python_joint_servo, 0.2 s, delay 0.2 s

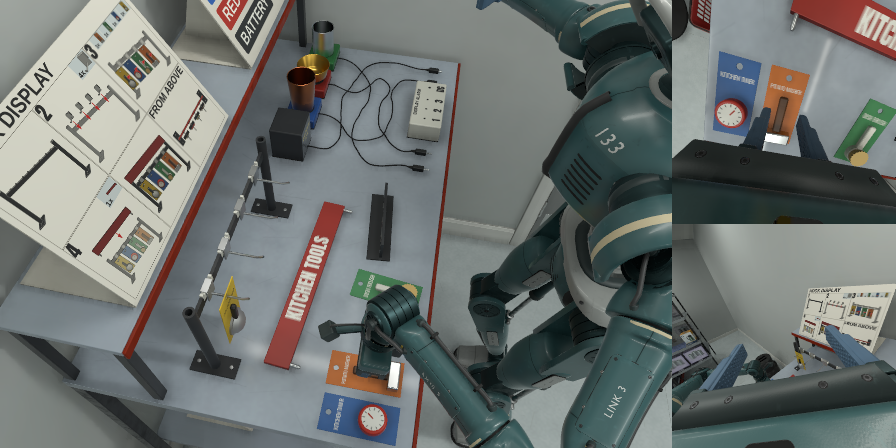R joints 83 50 -28 136 -105 63 42, 368 -78 570, 64 76 -7, 76 -64 0, 110. L joints 38 60 -50 115 60 -87 -135, 417 283 69, 14 -1 -99, -1 -100 1, 37. Torso joints 475. Base. Camera 419 626 954, 9 -57 -81, -99 -16 0
right.servo_j([1.450, 0.865, -0.496, 2.367, -1.829, 1.105, 0.730])
right.gripper.move(0.110)
left.servo_j([0.671, 1.040, -0.874, 2.008, 1.055, -1.522, -2.355])
left.gripper.move(0.037)
torso.move(0.475)
base.move(0.000, 0.000, 0.000)

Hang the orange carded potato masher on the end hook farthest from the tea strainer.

left.servo_j([0.631, 1.023, -0.906, 1.958, 1.003, -1.456, -2.386])
